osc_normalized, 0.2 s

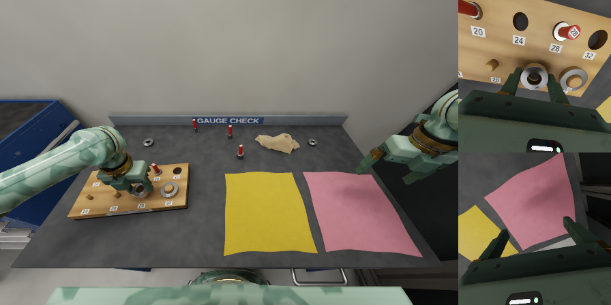R 379 -432 980, -1 -1 -100, -26 -97 1, 110. L 382 287 889, -1 0 -100, 7 -100 0, 52. Base. Head 0 50. Camera 153 0 1345, 64 0 -77, 0 -100 0

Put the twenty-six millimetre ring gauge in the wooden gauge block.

[0.000, 0.000, 0.000, 0.000, 0.000, 0.000, -1.00, 0.004, 0.001, -0.046, 0.000, 0.000, 0.000, 0.25, 0.000, 0.000, 0.000, 0.000, 0.000]
